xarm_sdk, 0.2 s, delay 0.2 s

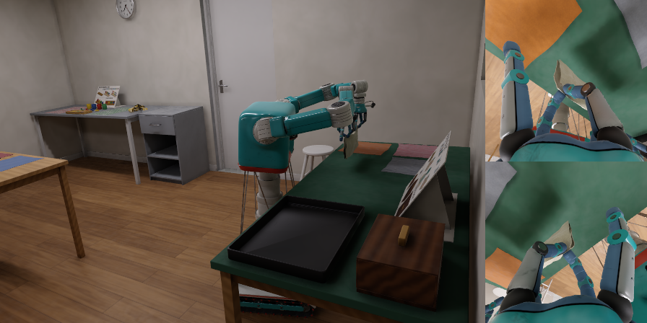R 406 -3 174, 0 0 -100, -94 33 0, 0, tips 0 -8 121, 76 0 122, 0 3 117, -75 0 122. L 480 198 176, -1 -1 -100, 95 -31 0, 0, tips 0 2 120, 83 0 119, 0 -10 120, -78 0 121. Base. Camera 323 -1869 635, -23 93 -29, 97 21 -8
right.set_servo_cartesian([405.6, -3.4, 173.6, -179.9, -0.1, -109.1])
right.set_gripper_position(0)
right.move_thumb(0.0, -8.3, 121.3)
right.move_index(75.8, 0.0, 121.7)
right.move_middle(0.0, 2.9, 117.5)
right.move_ring(-75.4, 0.0, 121.7)
left.set_servo_cartesian([480.3, 198.3, 175.7, -179.8, 0.4, 72.2])
left.set_gripper_position(0)
left.move_thumb(0.0, 2.4, 120.1)
left.move_index(82.9, 0.0, 118.9)
left.move_middle(0.0, -10.1, 119.5)
left.move_ring(-78.5, 0.0, 121.0)
base.move(0.0, 0.0, 0.0)

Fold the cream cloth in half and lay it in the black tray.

right.set_servo_cartesian([404.4, -3.6, 174.3, -179.8, 0.0, -109.1])
right.move_thumb(0.0, 18.9, 98.1)
right.move_index(75.5, 0.0, 121.9)
right.move_middle(0.0, -27.1, 87.5)
right.move_ring(-76.3, 0.0, 121.4)
left.set_servo_cartesian([479.8, 197.2, 176.4, -179.8, 0.4, 72.2])
left.move_thumb(0.0, -22.0, 98.1)
left.move_index(85.5, 0.0, 116.9)
left.move_middle(0.0, 23.1, 88.5)
left.move_ring(-78.4, 0.0, 121.1)
base.move(-3.1, 4.7, -4.7)
